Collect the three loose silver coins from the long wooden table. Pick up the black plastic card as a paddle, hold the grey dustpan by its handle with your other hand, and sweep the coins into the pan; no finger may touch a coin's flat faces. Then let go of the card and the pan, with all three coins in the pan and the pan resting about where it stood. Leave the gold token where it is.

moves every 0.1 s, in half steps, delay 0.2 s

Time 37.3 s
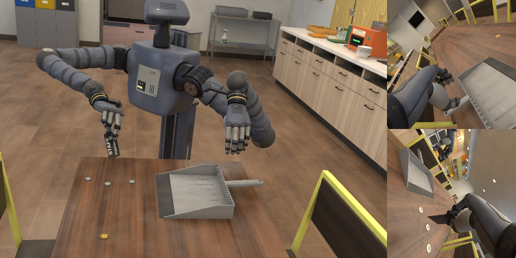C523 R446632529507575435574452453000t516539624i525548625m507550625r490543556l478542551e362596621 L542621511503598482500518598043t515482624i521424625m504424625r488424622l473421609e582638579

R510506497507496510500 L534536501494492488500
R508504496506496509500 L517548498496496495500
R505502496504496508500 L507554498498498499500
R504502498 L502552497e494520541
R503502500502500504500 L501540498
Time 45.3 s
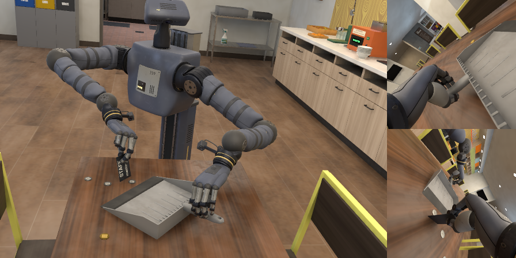C523 R458647521500584447577466446000t515539624i525548625m506550625r490543556l478542551e378592607 L521650464498595468563526573019t516472624i520438625m504439625r487438622l473442609e578627563

R500498500 Lt498488497
hold
hold
hold
Rt505530484i493483491
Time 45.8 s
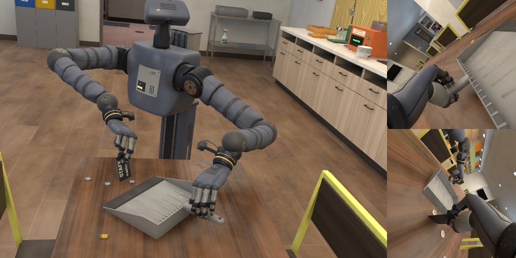C523 R458647521500585447577466445000t515539624i525548625m506550625r490543556l478542551e378592607 L521650464498595468563526573019t515472624i520438625m504439625r487438622l473442609e578628563

R501500498
R502498497500502500500
R508498496
R516500489
R521500486
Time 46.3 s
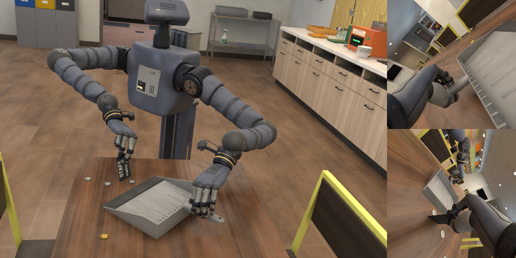C523 R458646520499585447576466445000t515539624i524548625m506550625r490543556l478542551e378592606 L521650464498595468563526573019t515472624i520438625m504439625r487438622l473442609e578627563

R520498487
R514500491498500499500e510512493
R506500495e501516498
Re501510498
hold
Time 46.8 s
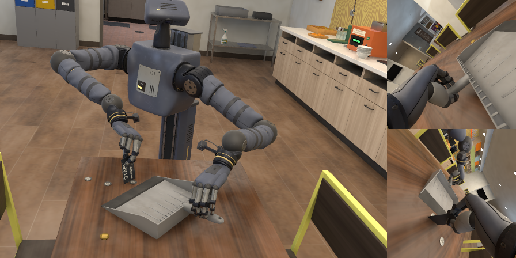C523 R463646517499585447576466445000t515539623i524548625m506550625r490543556l478542551e383593604 L521650464498595468563526573019t515472624i520438625m504439625r487438622l473442609e578627563

hold
L496498505
L492498507
L488498509
L487498508
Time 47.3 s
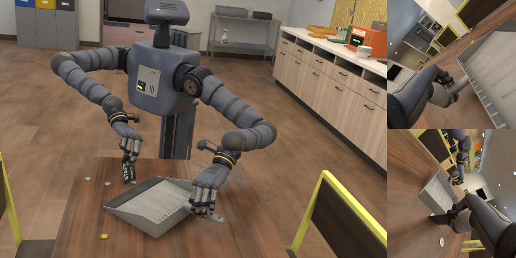C523 R463647517499584446576466445000t515539623i524548625m506550625r490543556l478542551e383595603 L521650465498595468563526573019t515472624i520438625m504439625r487438622l473442609e578628563

L487498508
L490500507
L494500505
hold
hold
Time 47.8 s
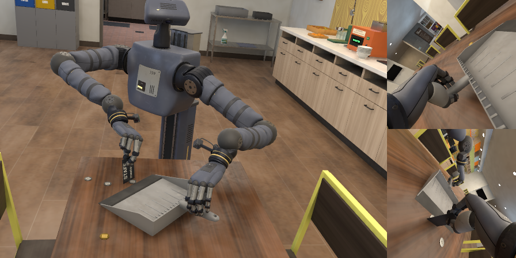C523 R463646517499584446576466445000t515539623i524548625m506551625r490543556l478542551e383594604 L518650466498595468563526573019t515472624i520438625m504439625r487438622l473442609e578628563

R500500500
hold
hold
hold
hold
hold
hold
hold
hold
hold
Rt507530486m499485491
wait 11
Ri494483491m499484490
hold
hold
Ri495484492m498485491
hold
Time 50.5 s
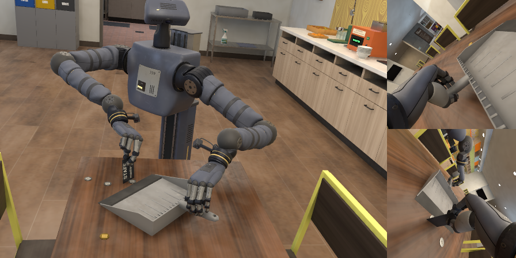C523 R463646517499584446576466445000t515539624i523548625m507551625r490543556l478542551e383594604 L518650466498595468563526573019t515472624i520438625m504439625r487438622l473442609e578628563

hold
hold
Ri494483491m498486491
Lt500489497i501507498m500503499r500502499
hold
Ri494483492m499484490
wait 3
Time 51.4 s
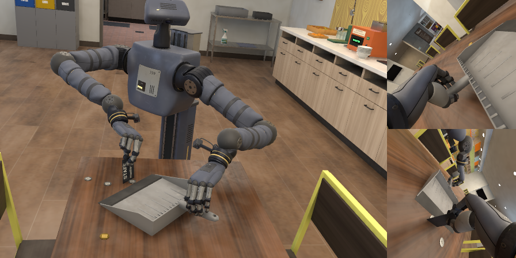C523 R463646517499584446576466445000t514539624i524548625m505551625r490543556l478542551e383594604 L518650466498595468563526573019t515472624i521438625m503439626r487438621l473442609e578628563

hold
L500500500502500501500
L500502500502500504500
L500502500504500505500
L503504500505500506500
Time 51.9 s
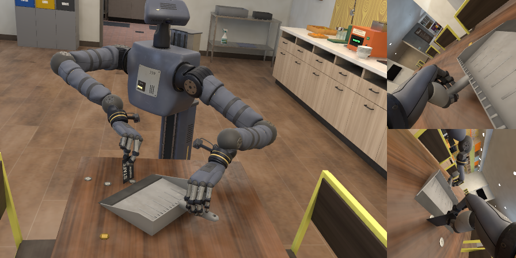C523 R463646517499584446576466445000t515539624i524547625m507551625r490543556l478542551e383594604 L518650466498595468563526573019t515472624i522439625m503439626r487438621l473442609e578628563

L503506500504500508500
L503508500504500508500
L501508498505500506500
L501510498505500504500t502489498m501504499
hold
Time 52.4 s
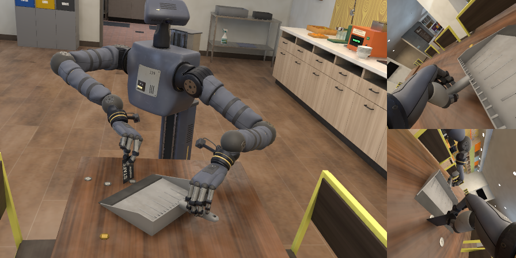C523 R463646517499584446576466445000t515539624i524547625m507551625r490543556l478542551e383594603 L518650466492595471561528574019t514472624i522439625m503438625r487438621l473442609e578629563

L502508501502500501500
hold
hold
hold
L499508502502500501500
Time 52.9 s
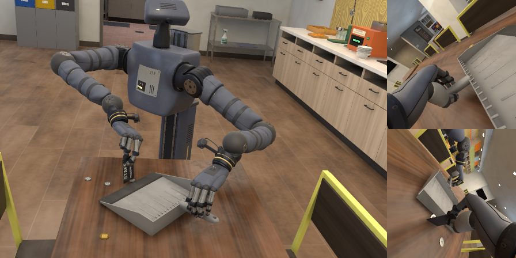C523 R463646517499584446576466445000t515539624i524547625m507551625r490543556l478542551e383594603 L519651466490596473561527575019t515472624i522438625m504438626r487438621l473442609e578629563

hold
L499508502502500504500
L499510502
hold
Rt508531485
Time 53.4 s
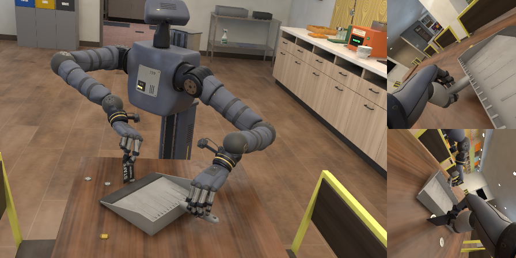C523 R463646517499584446576466445000t515539624i524547625m507551625r490543556l478542551e383594603 L518651466488596474560528575019t514472624i522438625m504438626r487438621l473442609e577629563

hold
hold
L498506503500500497500t503489497i499507498
L495502504498500493500
L495500504494500491500
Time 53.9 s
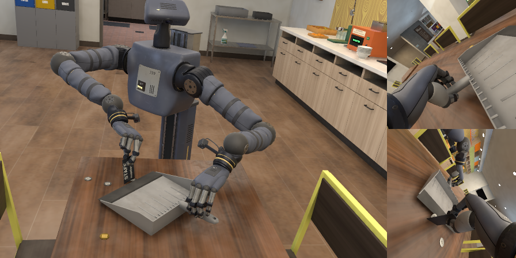C523 R463646517500584446576465445000t515539624i524547625m507551625r490543556l478542551e383594603 L518651466488596474560528575019t514472624i522438625m504438626r487438621l473442609e577630563

L494500505493500490500
L495498504493500490500
Re501508498 L495496504494500491500
R504500498e501518498
R506500495e506520495 L497496500497498498500
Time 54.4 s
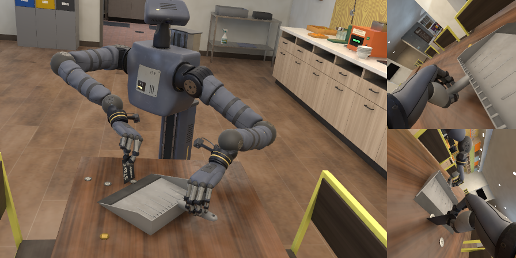C523 R463646517500584446576465445000t515539624i524547625m507551625r490543556l478542551e383594604 L517650467496595469563526573019t515472624i521438625m504439626r487438621l473442609e578628563

R509500494e506518495
R508500496e505514496
Re504506498
hold
hold
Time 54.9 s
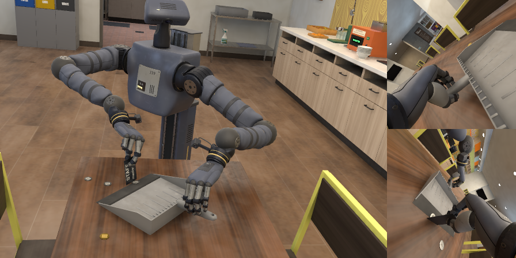C523 R465646516500584446576466445000t515539624i524547625m507551625r490543556l478542551e384599603 L517650467499595468563526573019t516472624i521438625m504439626r487438621l473442609e578628563

R500500500
hold
R504498498498500496500e500522500
R505498496496500492500e494542505
R508500493491500488500
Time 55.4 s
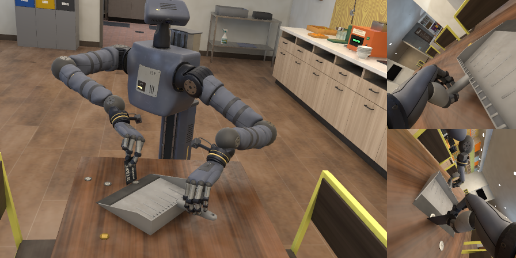C523 R465646516500584446576466445000t515539624i524547625m507551625r490543556l478542551e384599603 L517650467499595468563526573019t516472624i521438625m504439626r487438621l473442609e578628563

R512500491489500484500
R516500489488500483500
R516502489488500483500 Lt501489498m500505498r501502500
R517502490489500484500
R516502489491500488500
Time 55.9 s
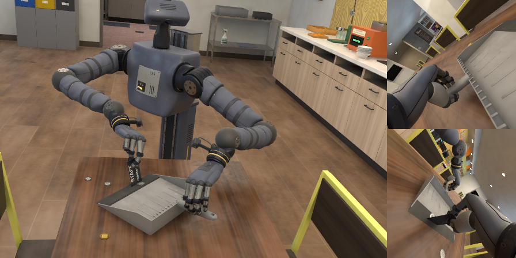C523 R468646513509580440571453448000t515539624i524547625m507551625r490543556l478542551e384612604 L517650467499595468563526573019t516472624i521438625m504439626r487438621l473442609e578628563

R508500493494500491500
R500494500496500495500
R488482509498500499500
R476472515502500504500 L502498501500500503500
R460476513505502506500 L503500500506502509500
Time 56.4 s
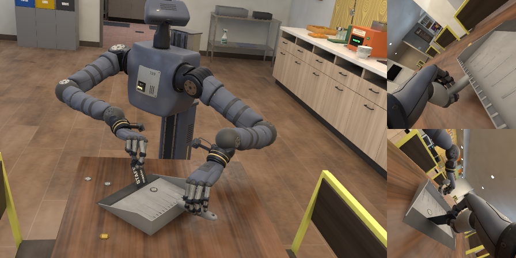C523 R471645511517574435566442452000t515539624i524547625m507551625r490543556l478542551e385622606 L517650467499595468563526573019t516472625i521439625m504439626r488438622l473442609e578628563

R451484508507502510500 L501504496509502514500
R442490504509504512500 L486504495507504510500
R439494502509504512500 L472504497504508505500
R437496500510502513500 L470502500498508499500
R436496499509502514500 L476500505495504494500e502482494
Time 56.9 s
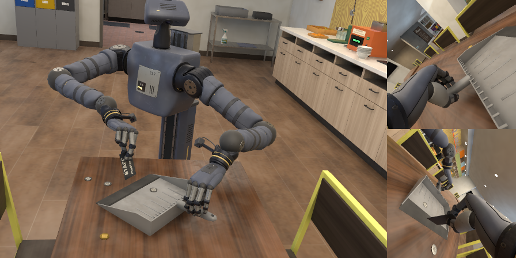C523 R460640514510578438569450448000t515539624i524547625m507551625r490543556l478542551e377610608 L516650467491596472562527574019t515472625i521439625m504439626r488439622l473442609e577628562

R438496499509504514500 L484498508493502492500e503488500
R444500501509504512500 L490496507495500494500
R459510502507502508500
R477520500504502505500
R492522501
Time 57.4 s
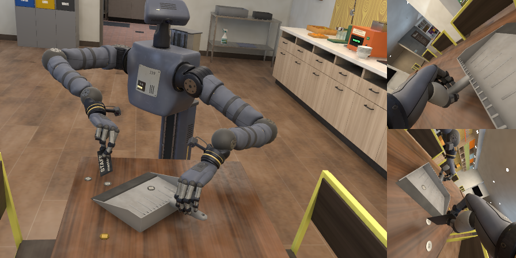C523 R443640514499584445572463442000t515539624i524547625m507551625r490543556l478542551e372593612 L511650467494595470566526570019t515473625i521439625m504439626r488438622l473442609e577625560

R499518502502500501500
R500510500
hold
hold
hold
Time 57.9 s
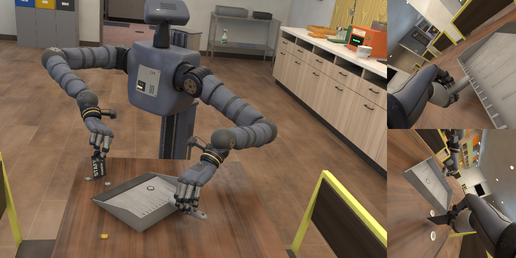C523 R439644514496585447573466441000t515539624i524547625m507551625r490543556l478542551e371593612 L511650467495595470566526570019t515473625i521439625m504439626r488438622l473442609e577625560

R502502501500504500500
R502506501501508498500
R500510503501512498500
R500510503498512499500
R500510503
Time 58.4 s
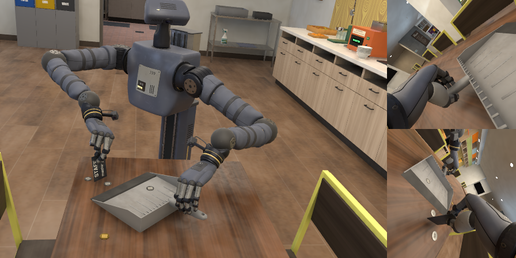C523 R440645514495585448570466438000t515539624i524547625m507551625r490543556l478542551e371596612 L511650467495595470566526570019t515473625i521439625m504439626r488438622l473442609e577625560

R500510500500502500500
R500516500
R500500500500500500500t509531484i494485492
hold
hold
